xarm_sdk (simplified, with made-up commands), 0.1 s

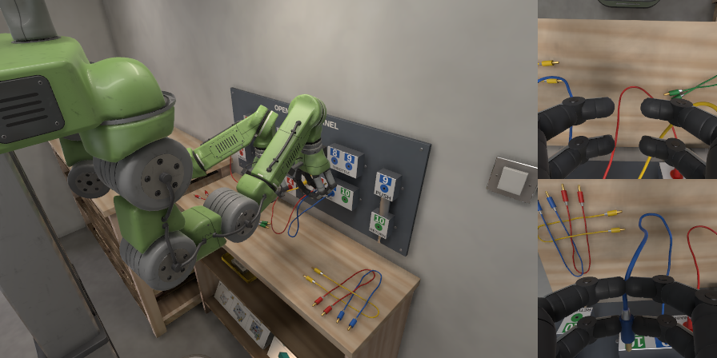R 533 -147 286, 12 -1 -99, 4 100 0, 0, tips 19 -7 130, 18 5 130, -18 10 129, -18 -12 130. L 488 5 226, 1 0 -100, 0 100 0, 20, tips 18 18 131, 18 -18 130, -18 -18 131, -18 18 130. Base. Camera -50 -666 805, 54 67 -51, 76 -65 -6
right.set_servo_cartesian([532.7, -147.3, 286.0, -179.8, 6.7, 178.0])
right.set_gripper_position(0)
right.move_thumb(18.8, -7.4, 129.9)
right.move_index(18.4, 5.4, 130.1)
right.move_middle(-18.4, 10.4, 128.8)
right.move_ring(-18.4, -12.1, 129.5)
left.set_servo_cartesian([488.5, 5.3, 226.3, -179.9, 0.9, -180.0])
left.set_gripper_position(135)
left.move_thumb(18.5, 17.8, 130.9)
left.move_index(18.4, -18.3, 130.5)
left.move_middle(-18.4, -18.2, 130.6)
left.move_ring(-18.4, 18.5, 130.4)
base.move(0.0, 0.0, 0.0)

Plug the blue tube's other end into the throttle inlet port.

right.set_servo_cartesian([560.2, -108.5, 301.3, -180.1, 6.7, 178.0])
right.move_thumb(18.7, 1.6, 123.6)
right.move_index(18.4, -10.2, 119.9)
right.move_middle(-18.4, -2.9, 121.2)
right.move_ring(-18.4, 2.2, 121.4)
left.set_servo_cartesian([486.6, 7.8, 225.7, -180.3, 0.2, -179.9])
left.set_gripper_position(136)
left.move_thumb(18.5, 17.7, 130.9)
left.move_index(18.4, -18.8, 130.2)
left.move_middle(-18.4, -18.0, 130.5)
left.move_ring(-18.4, 18.2, 130.3)
base.move(0.1, 0.0, 0.0)
